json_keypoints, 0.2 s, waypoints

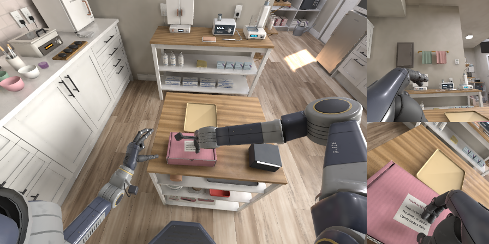R 478 -35 886, -11 4 -99, 99 2 -11, 24, tips 15 27 124, 24 66 125, 6 66 125, -10 41 66, -21 39 60. L 440 159 959, 70 -60 -37, -60 -23 -76, 96, tips 15 12 123, 24 -106 124, 6 -106 125, -10 -40 66, -21 -39 60. Base. Head 4 50. Camera 109 4 1512, 64 5 -77, 7 -100 0
{"right": {"points": [491.6, -40.6, 1004.6, 455.9, -35.8, 888.0, 499.9, -35.1, 883.0], "thumb": [15.4, 26.8, 124.1], "index": [23.6, 66.0, 125.5], "middle": [6.3, 66.1, 125.0], "ring": [-9.6, 40.6, 65.6], "little": [-21.3, 39.2, 59.6]}, "left": {"points": [355.2, 231.1, 1003.8, 404.8, 145.5, 914.6, 474.8, 172.2, 1003.1], "thumb": [15.1, 12.5, 122.9], "index": [23.8, -105.8, 124.2], "middle": [6.1, -106.0, 125.4], "ring": [-9.8, -40.0, 65.9], "little": [-21.4, -38.7, 59.7]}, "base": [0.0, 0.0, 0.000], "head": [0.070, 0.871]}

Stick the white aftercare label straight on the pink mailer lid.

{"right": {"points": [491.2, -38.3, 1001.6, 454.2, -34.2, 885.3, 499.1, -33.6, 879.9], "thumb": [15.5, 26.7, 124.1], "index": [23.6, 67.2, 125.6], "middle": [6.6, 67.3, 125.5], "little": [-21.3, 39.2, 59.5]}, "left": {"points": [355.6, 232.8, 1003.0, 405.2, 147.0, 913.9, 475.2, 173.9, 1002.4], "thumb": [14.9, 12.2, 123.1], "index": [23.7, -105.8, 124.1], "middle": [6.0, -106.2, 125.3], "ring": [-9.8, -39.9, 65.9], "little": [-20.9, -39.0, 59.8]}, "head": [0.068, 0.872]}
